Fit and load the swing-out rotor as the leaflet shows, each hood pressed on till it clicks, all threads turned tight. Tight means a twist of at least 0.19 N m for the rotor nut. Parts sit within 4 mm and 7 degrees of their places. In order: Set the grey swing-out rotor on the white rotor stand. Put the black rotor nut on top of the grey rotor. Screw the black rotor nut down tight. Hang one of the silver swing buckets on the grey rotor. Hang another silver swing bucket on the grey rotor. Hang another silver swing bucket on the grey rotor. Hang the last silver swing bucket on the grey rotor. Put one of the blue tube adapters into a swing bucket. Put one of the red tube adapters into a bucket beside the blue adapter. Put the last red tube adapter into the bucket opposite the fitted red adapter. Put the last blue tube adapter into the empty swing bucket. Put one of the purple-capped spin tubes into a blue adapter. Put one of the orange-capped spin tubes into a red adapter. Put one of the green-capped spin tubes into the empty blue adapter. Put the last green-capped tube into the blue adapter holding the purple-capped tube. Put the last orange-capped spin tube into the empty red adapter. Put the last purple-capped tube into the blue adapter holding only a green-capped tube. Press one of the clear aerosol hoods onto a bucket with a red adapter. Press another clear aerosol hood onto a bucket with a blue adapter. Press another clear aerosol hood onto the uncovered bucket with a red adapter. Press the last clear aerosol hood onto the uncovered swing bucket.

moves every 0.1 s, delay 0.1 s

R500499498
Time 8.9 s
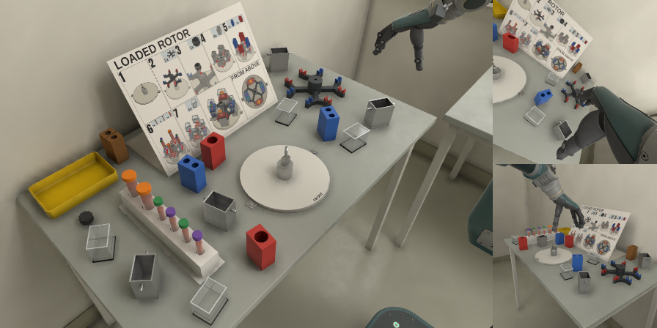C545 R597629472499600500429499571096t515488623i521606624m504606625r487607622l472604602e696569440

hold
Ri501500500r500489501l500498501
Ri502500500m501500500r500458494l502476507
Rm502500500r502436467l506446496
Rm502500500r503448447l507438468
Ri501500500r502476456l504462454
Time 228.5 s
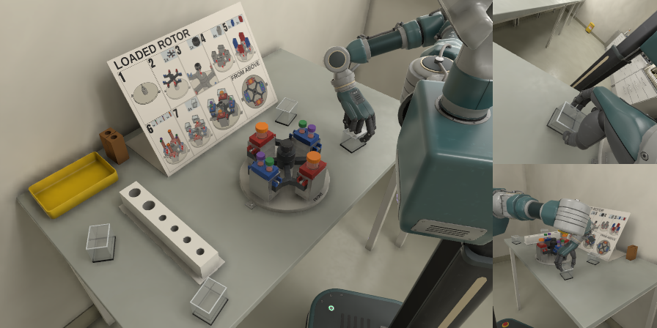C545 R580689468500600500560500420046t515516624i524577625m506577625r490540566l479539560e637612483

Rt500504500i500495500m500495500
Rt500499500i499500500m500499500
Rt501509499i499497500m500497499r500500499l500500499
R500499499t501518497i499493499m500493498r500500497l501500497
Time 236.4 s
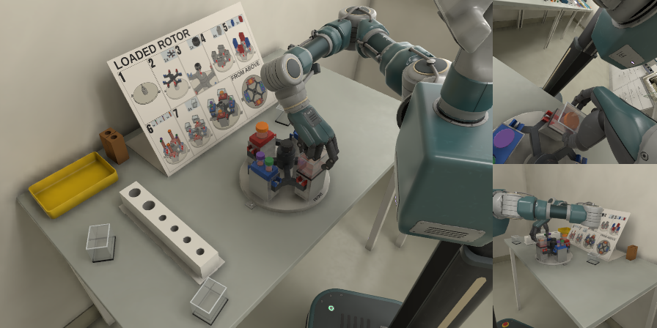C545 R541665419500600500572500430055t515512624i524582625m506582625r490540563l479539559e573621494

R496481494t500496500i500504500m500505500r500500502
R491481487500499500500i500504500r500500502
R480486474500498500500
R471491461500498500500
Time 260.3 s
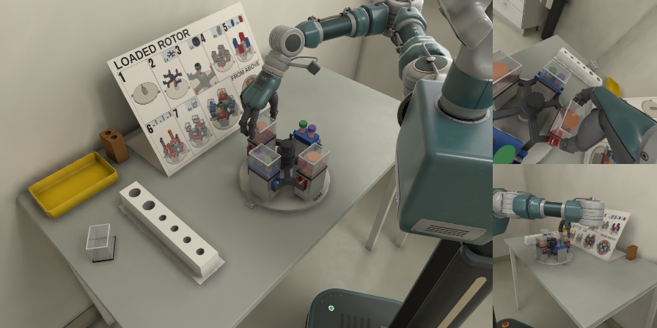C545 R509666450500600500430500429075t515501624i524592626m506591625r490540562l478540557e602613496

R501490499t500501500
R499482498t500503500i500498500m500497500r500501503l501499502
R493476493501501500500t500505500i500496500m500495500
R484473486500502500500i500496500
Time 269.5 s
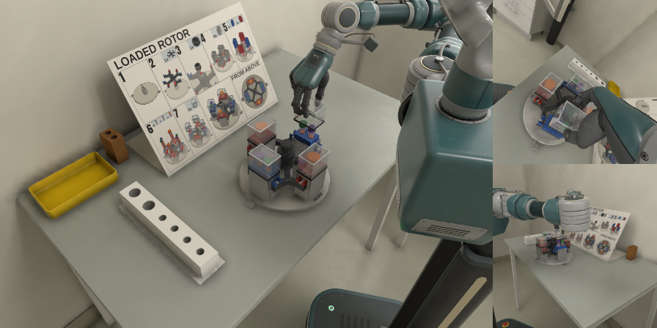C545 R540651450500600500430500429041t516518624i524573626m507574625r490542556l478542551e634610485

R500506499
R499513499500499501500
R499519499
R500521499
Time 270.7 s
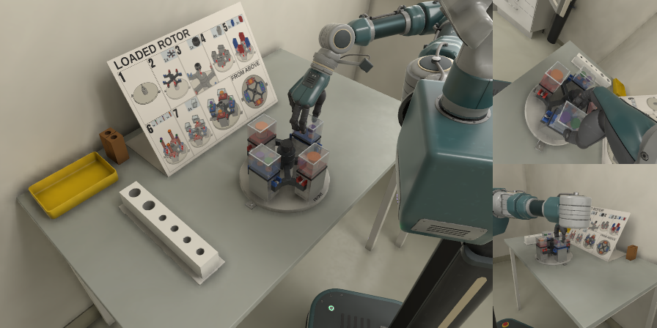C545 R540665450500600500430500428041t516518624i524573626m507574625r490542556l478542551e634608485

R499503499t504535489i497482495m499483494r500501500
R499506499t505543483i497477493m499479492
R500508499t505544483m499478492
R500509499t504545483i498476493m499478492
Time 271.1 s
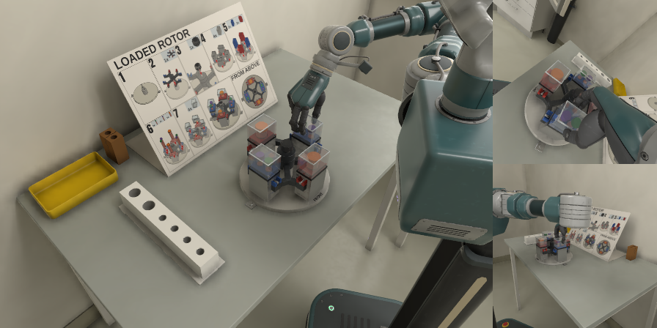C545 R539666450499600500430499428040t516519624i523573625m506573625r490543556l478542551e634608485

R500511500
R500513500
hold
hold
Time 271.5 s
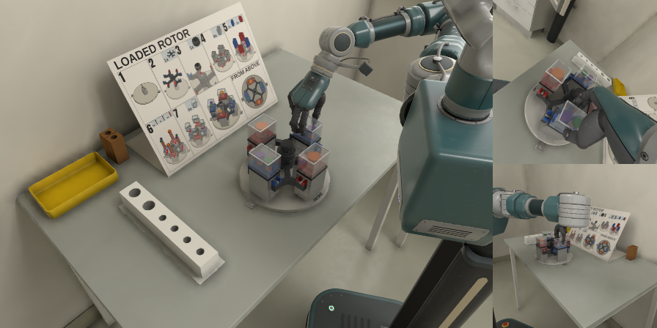C545 R540667450499600500430499428039t516519624i524573625m506573625r490543556l478542551e634608485

R499507500
R499503499
R499499499
R500495499
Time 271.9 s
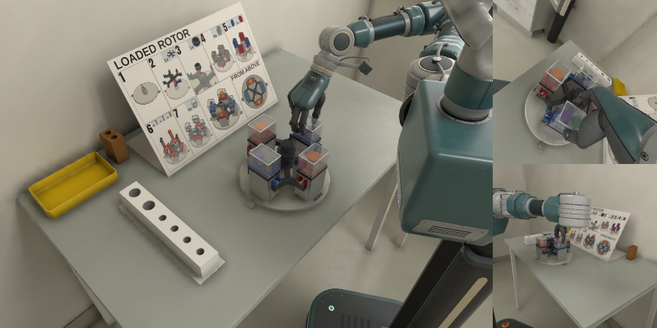C545 R540666450500600500430500428039t516518624i524573625m506573625r490543556l478542551e634608485

R499494499
R499493499
R500494498
hold
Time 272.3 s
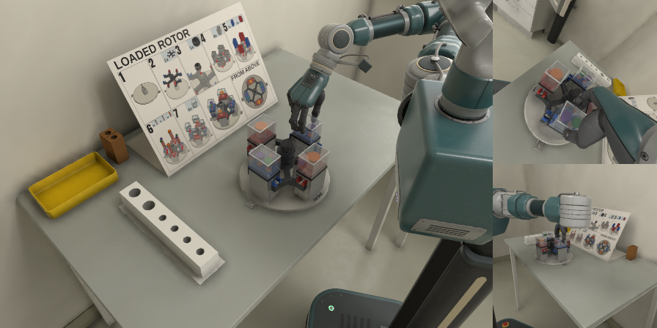C545 R539665451500600500431500428040t516518625i524573625m506573625r490543556l478542551e634608485

hold
hold
hold
hold
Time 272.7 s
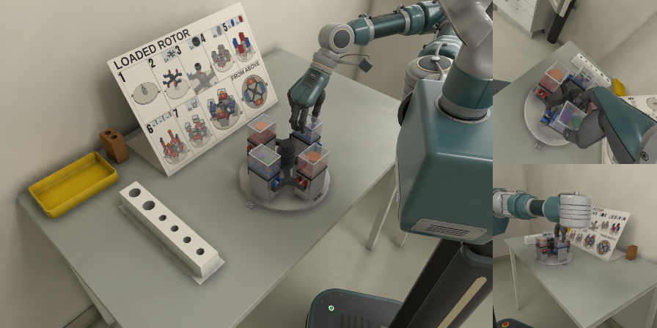C545 R539665450500600500430500428040t516518625i524573625m506573625r490543556l478542551e634608485

R500500499
R500502499t502535489i498482496m500483494
Rt501513498i499494499m500494498
R501499498t500499500i500501500m500501500
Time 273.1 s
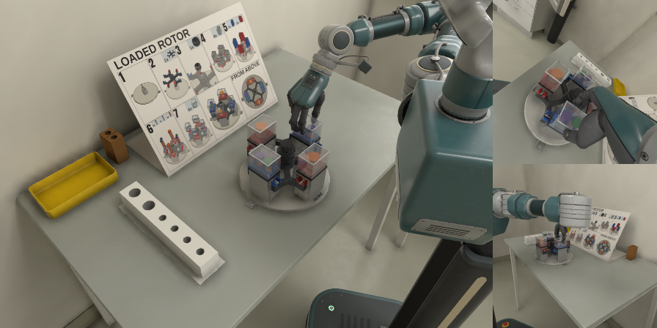C545 R539666451500600500430500428040t516518625i524573626m507573625r490543556l478542551e634608485

Rt500499500i500501500
R501499499t500499500i500502500m500502500
Rt500499500i500502500m500502500
R500500499t500495500i500505500m500505500r500499501l500499501
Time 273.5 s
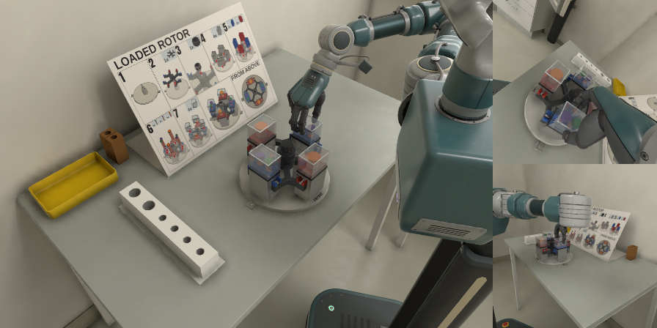C545 R539665450499600500430499428045t516515625i524575626m506575626r490543556l478542551e634608485

Rt500493500i500508500m500508500r500498504
Rt499496500i500506500m500505500r500499503l501498505
Ri500502500r500499507l501499504
Rt499501500
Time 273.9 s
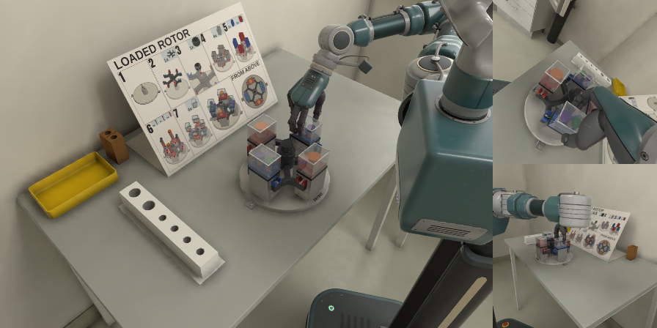C545 R539665450499600500430500428058t516510625i524583626m506582626r490541560l478540554e634608485

R500499499l501499503
R500497499t500501500r500500502
R500491499r500500502l500499503
R500482499t500497500i500504500m500504500
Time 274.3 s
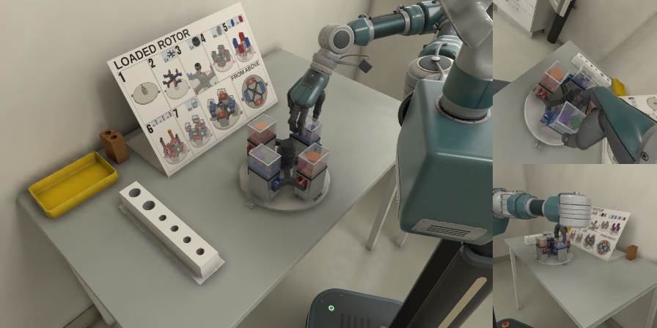C545 R539665451500600500430500428056t515511625i524582626m506582626r490540565l479539558e634608485

R499469499t500491500i500509500m500509500e501507500
R498457500t500486500i500514500m500514500
R493450504t500483499i500517499m500517499
R487451509500500499500t500485498i500515498m500516499
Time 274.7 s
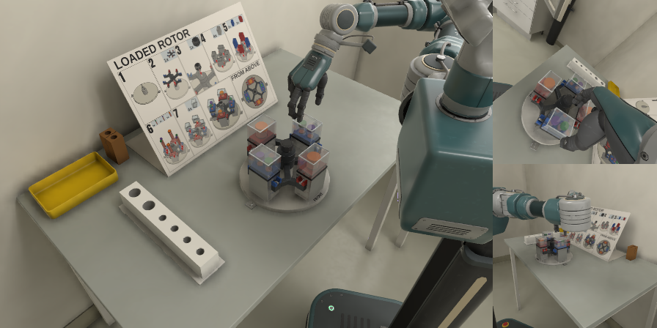C545 R539650451499600500430499428078t515500625i524594626m506593626r490540566l479539559e634610485

R478460515
R471473519m500505500
R470486520
R474495518
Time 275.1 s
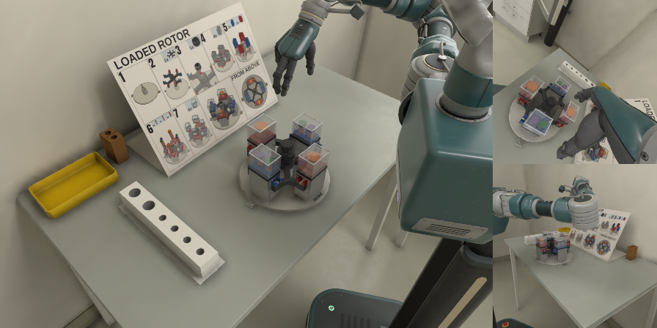C545 R527635459500600500430500428096t515488623i524605624m507606625r490540566l479539559e619610492

R483501512
R492503506
R498502501
hold
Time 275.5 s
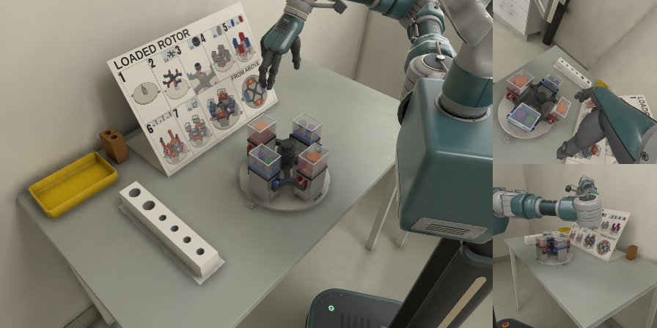C545 R522635463500600500430500428096t515488623i524606624m507607625r490540566l479539559e614609493

R500500498
hold
hold
hold
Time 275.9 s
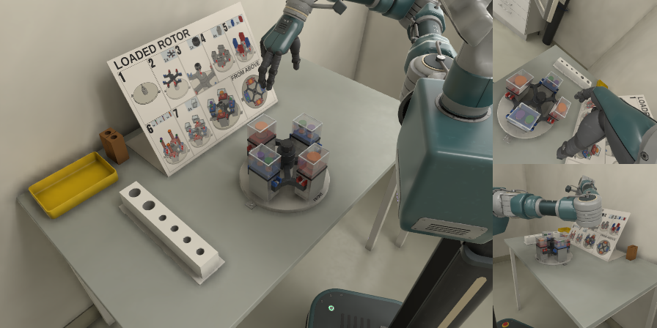C545 R522635463500600500430500428096t515488623i524606624m507607625r490540566l479539559e614609493

hold
hold
hold
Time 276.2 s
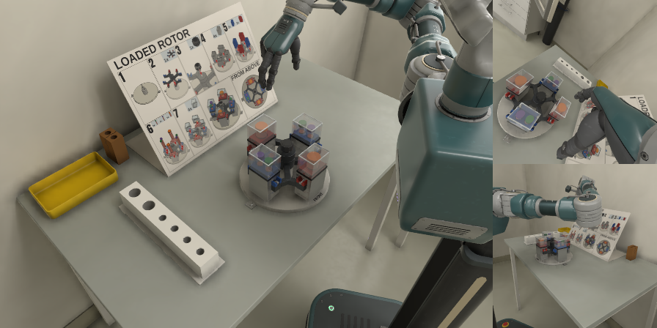C545 R522635463500600500430500428096t515488623i524606624m507607625r490540566l479539559e614609493

hold
hold
hold
hold
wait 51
done
